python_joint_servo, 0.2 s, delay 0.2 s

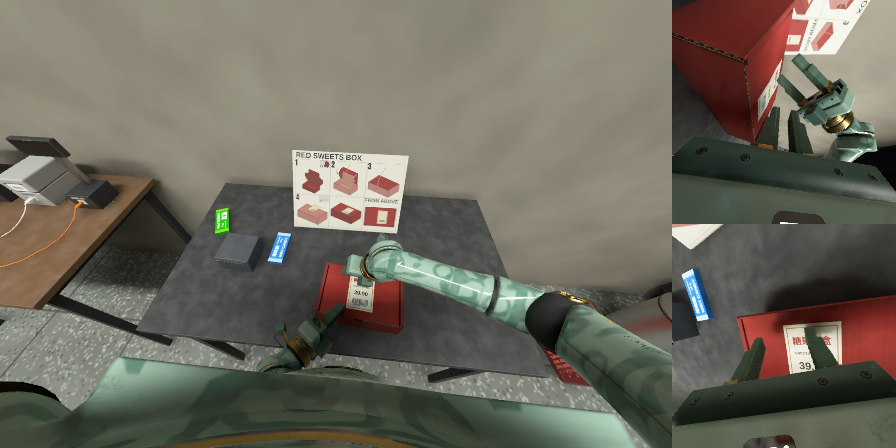R joints 43 23 -80 90 55 -67 -88, 413 -18 906, 27 32 -91, 0 -94 -33, 56. L joints -20 16 -38 94 11 16 -104, 297 17 924, 79 -59 -15, 17 -2 98, 13. Torso joints 505. Base. Head 5 51. Camera 99 7 1536, 62 6 -78, 9 -100 0
right.servo_j([0.750, 0.396, -1.399, 1.577, 0.961, -1.170, -1.544])
right.gripper.move(0.056)
left.servo_j([-0.347, 0.273, -0.658, 1.638, 0.186, 0.286, -1.823])
left.gripper.move(0.013)
torso.move(0.505)
base.move(0.000, 0.000, 0.000)
head.move(0.093, 0.893)

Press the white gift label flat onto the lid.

right.servo_j([0.691, 0.423, -1.418, 1.679, 0.878, -1.201, -1.449])
left.servo_j([-0.375, 0.461, -0.588, 1.824, 0.252, 0.216, -1.706])
